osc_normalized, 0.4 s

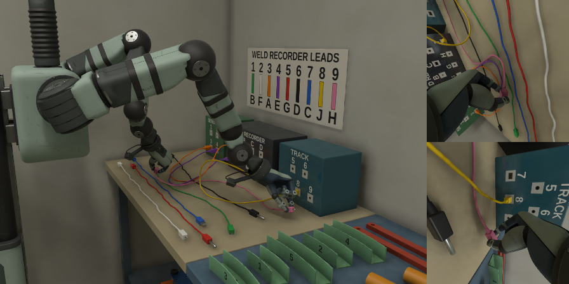R 605 -311 34, 14 -57 -81, 97 24 0, 4, tips 12 27 105, 13 49 106, 5 38 54, -8 36 47. L 377 125 49, -1 72 -69, -82 39 42, 4, tips 13 -27 105, 14 -49 106, 5 -38 54, -9 -36 48. Base. Camera -24 -1123 466, 43 87 -24, 90 -44 0

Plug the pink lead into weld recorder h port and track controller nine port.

[-0.014, 0.006, 0.035, -0.005, 0.003, 0.411, 1.00, 0.000, 0.000, 0.000, 0.000, 0.000, 0.000, 0.000, 0.000, 0.000, 0.000, 0.000, 0.000, 0.145, -0.351, 0.030, -0.038, -0.035, -0.442, 1.00, 0.000, 0.000, 0.000, 0.000, 0.000, 0.000, 0.000, -0.003, 0.006, 0.000, 0.000, 0.000, 0.000, 0.000, 0.000]
